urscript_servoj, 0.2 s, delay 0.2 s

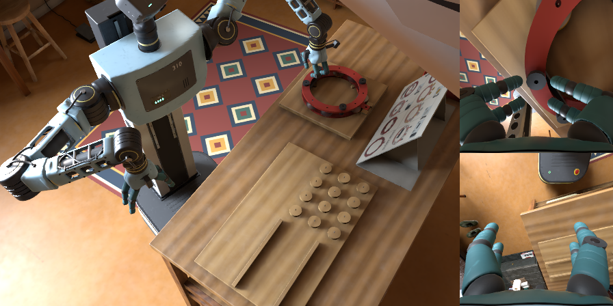R joints 89 72 -69 133 103 -104 -28, 355 -241 214, 0 0 -100, 0 100 0, 112, tips 19 -66 131, 19 66 131, -19 66 131, -19 -66 131. L joints 38 128 -78 116 106 -50 147, 219 556 55, -1 0 -100, 95 -32 -1, 34, tips 19 25 110, 19 -25 110, -19 -24 109, -19 25 109. Torso joints 639. Base. Camera 1030 -386 1248, -49 31 -81, 62 78 -7
servoj([1.5448, 1.2524, -1.2059, 2.3172, 1.7897, -1.8198, -0.4814]) # right
rq_move(0) # right
set_thumb([0.019, -0.066, 0.131]) # right
set_index([0.019, 0.066, 0.131]) # right
set_middle([-0.019, 0.066, 0.131]) # right
set_ring([-0.019, -0.066, 0.131]) # right
servoj([0.6705, 2.2280, -1.3626, 2.0258, 1.8568, -0.8747, 2.5714]) # left
rq_move(177) # left
set_thumb([0.019, 0.025, 0.110]) # left
set_index([0.019, -0.025, 0.110]) # left
set_middle([-0.019, -0.024, 0.109]) # left
set_ring([-0.019, 0.025, 0.109]) # left
set_torso([0.639])
set_base([0.000, 0.000, 0.0000])

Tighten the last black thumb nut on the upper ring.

servoj([1.5448, 1.2532, -1.2055, 2.3177, 1.7905, -1.8196, -0.4814]) # right
servoj([0.6299, 2.2200, -1.3342, 2.0268, 1.8622, -0.8544, 2.8780]) # left
set_thumb([0.019, 0.026, 0.110]) # left
set_index([0.019, -0.025, 0.109]) # left
set_base([0.000, 0.000, 0.0001])
